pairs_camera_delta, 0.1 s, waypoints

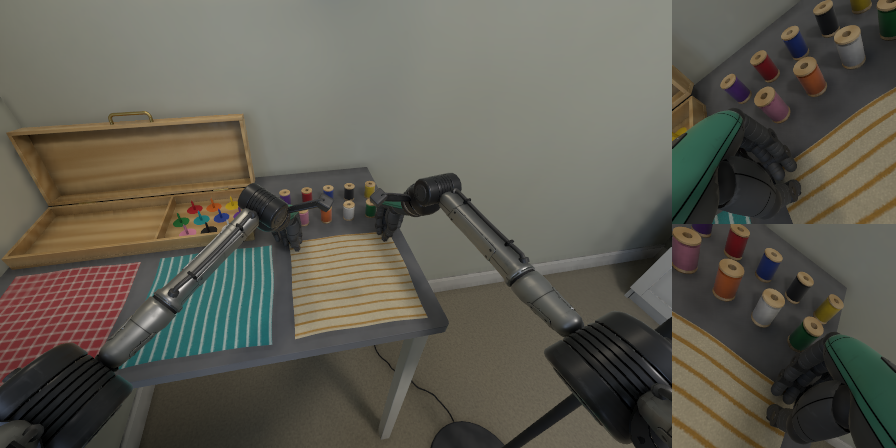R 116 22 724, -12 77 63, -25 -64 73, 8, tips 15 36 125, 21 59 126, 4 58 125, -12 57 122, -27 59 109. L -92 45 698, 11 75 65, 9 65 -76, 7, tips 15 -37 125, 21 -59 125, 4 -58 125, -12 -55 122, -28 -58 109. Base. Head 0 32. Camera 1281, 0 -76 -65

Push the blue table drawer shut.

R: position x=+1 y=+6 z=-1 rotation rx=+0.0 ry=+0.3 rz=+0.0 grip=-8 thumb thumb_x=+0 thumb_y=+6 thumb_z=+0 index index_x=+0 index_y=-7 index_z=+0 middle middle_x=+0 middle_y=-6 middle_z=+0 ring ring_x=+0 ring_y=-5 ring_z=+0 little little_x=+0 little_y=-5 little_z=+0 | L: position x=+0 y=+5 z=-2 rotation rx=+0.0 ry=-0.1 rz=+0.0 grip=-7 thumb thumb_x=+0 thumb_y=-6 thumb_z=+0 index index_x=+0 index_y=+6 index_z=+0 middle middle_x=+0 middle_y=+5 middle_z=+1 ring ring_x=+0 ring_y=+2 ring_z=+0 little little_x=+0 little_y=+5 little_z=+0 | base forward=+0 left=+0 turn_left=+0.0 | head pan=-0.1 tilt=+0.0
